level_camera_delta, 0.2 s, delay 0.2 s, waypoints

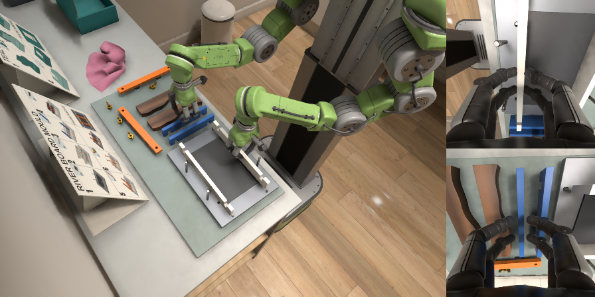R -70 891 681, 0 100 0, 61 0 -79, 20, tips 18 -18 147, 18 18 146, -18 18 146, -18 -18 146. L 123 885 532, 0 100 0, -80 0 -61, 6, tips 18 11 146, 18 -11 146, -18 -11 146, -18 11 146. Base. Camera 1789, 6 85 52, 100 -7 0

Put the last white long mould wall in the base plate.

R500500500500499500501i500501500m500501500r500499500 L500509500500499501494t500478488i500532481m500534479r500466480 B500500500
